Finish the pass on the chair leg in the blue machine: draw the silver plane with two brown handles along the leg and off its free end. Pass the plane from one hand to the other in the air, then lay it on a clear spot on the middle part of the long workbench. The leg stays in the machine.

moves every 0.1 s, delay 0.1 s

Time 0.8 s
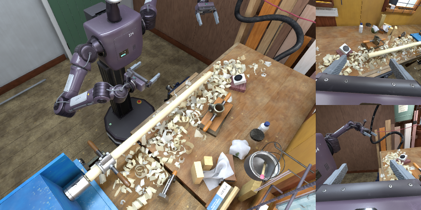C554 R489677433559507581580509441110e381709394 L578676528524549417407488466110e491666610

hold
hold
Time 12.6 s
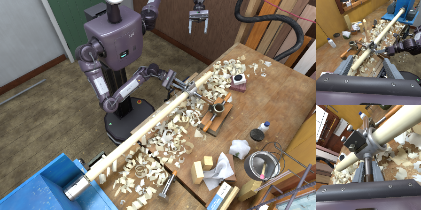C554 R542737456588538473454566442019e429736421 L558676505492551414404517520078e500664609

R534499535499498499500
R532498533
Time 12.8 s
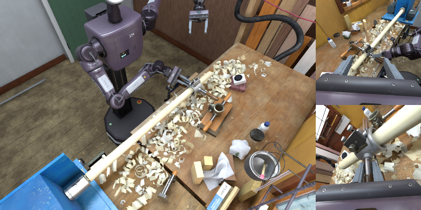C554 R550737464588538473454566441019e437736428 L558676505492551414404517520078e500664609

R525498527499499498500
R517498519e518493516
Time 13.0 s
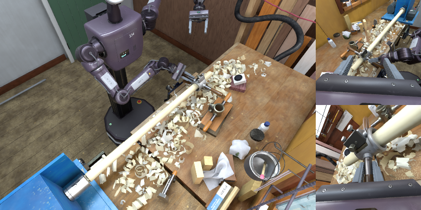C554 R558737472589538474454566441019e444735435 L558676505492551414404517520078e500664609

R508499508e511494507
R502498501
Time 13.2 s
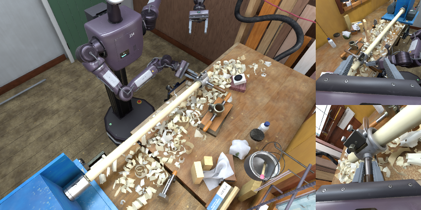C554 R562737477589538474454566440019e448733438 L558676505492551414404517520078e500664609

hold
hold
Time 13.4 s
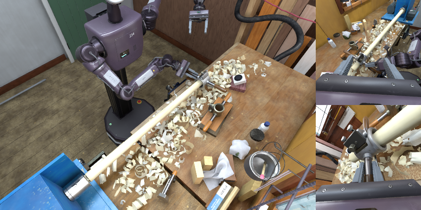C554 R563737477589538474455566440019e448733439 L557676505492551414404517520078e500664609

hold
hold
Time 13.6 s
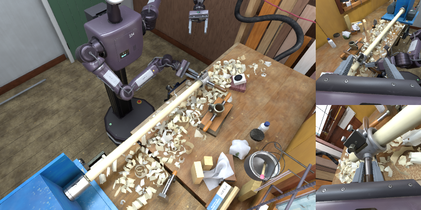C554 R563737477589538475455566440019e448733439 L557676505492551414404518520078e500664609

hold
R499498499
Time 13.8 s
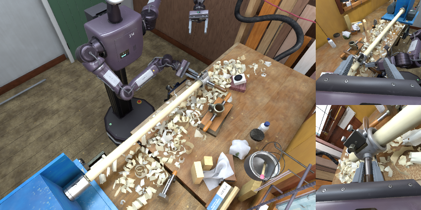C554 R563737477589538475455566440019e448733439 L558676505492551414404517520078e500664609

hold
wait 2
Re506494495
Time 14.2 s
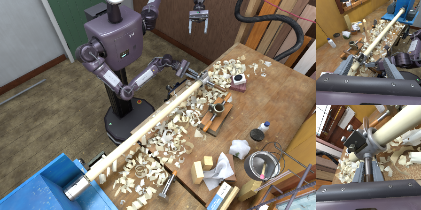C554 R563737477589538475455566440019e448733439 L557676505492551414404517520078e500664609

Re511487485
Re514482480
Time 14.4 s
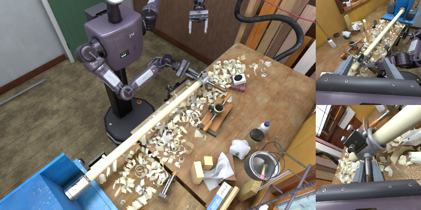C554 R563737477589538475455566441019e449732438 L557676505492551414404517520078e500664609

Re514479480
Re513478482
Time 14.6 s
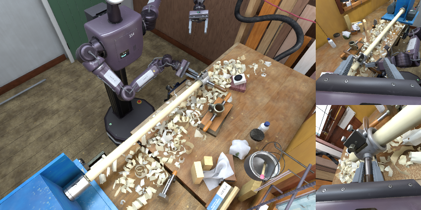C554 R563737478589538475455566441019e452728433 L557676505492551414404517520078e500665609

Re513478484
Re512479485
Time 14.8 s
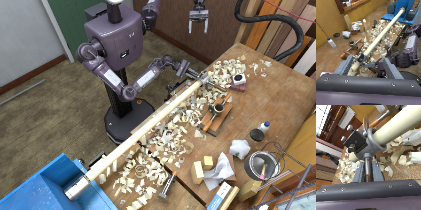C554 R563737478589538475455566441019e454724429 L558676505492551414404517520078e500664609

R507498505499499499500e513484497 L499499496501501500500
R515498516499498499500e513493513 L498497493
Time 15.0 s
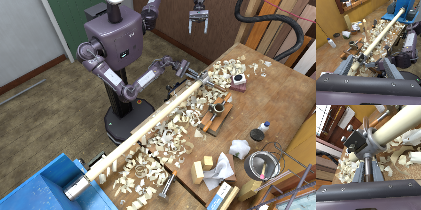C554 R563737477589538475455566441019e456720425 L557676505492551414404517520078e500664609

R514498516500498499500e512495514 L498498494500501501500
Re509491503 L499500497500501501500
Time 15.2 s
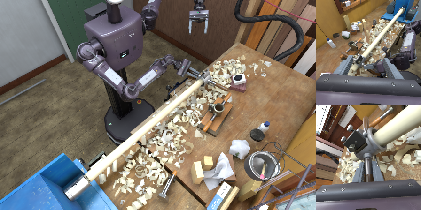C554 R566737481589539476455566440019e458719428 L557676504491551415404517521078e501664608

R500497499499500498500e507488496 L499500498500500500497
R507498508499497498500e507492505 L497498494501501500500
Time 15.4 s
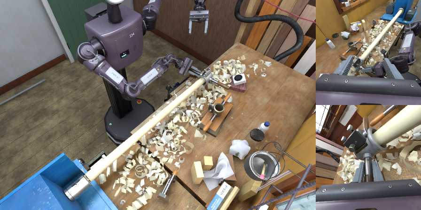C554 R568737483589539477455566440019e460718428 L557676504490551415404517521078e502664608

R520499524499492498500 L496496489502503500496
R522499529499488499500 L497495486502504501500
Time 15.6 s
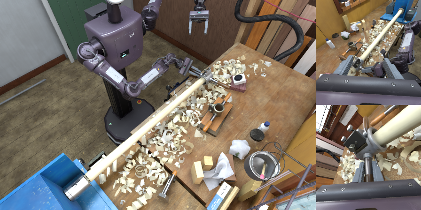C554 R569737484590539479457566439019e461716428 L557675503489551415404517522078e503664608

R514499522499486499500 L497495483501504502500
R505498514500485498500 L495493479502505502500
